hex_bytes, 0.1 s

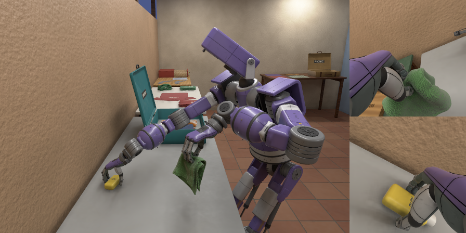R -324 660 1125, -7 100 2, -97 -7 25, 66, tips 15 8 124, 21 88 125, 4 90 125, -13 89 122. L 53 421 880, -22 97 -9, 90 24 36, 5, tips 14 -39 123, 20 -60 126, 3 -59 125, -13 -55 122. Base. Camera 683, -1 28 96, 100 2 0

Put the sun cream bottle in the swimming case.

8008008008008008005538017DF8008008008008007E3800800800800800800800800800800FFF800800800800800800800800800800800800800800800
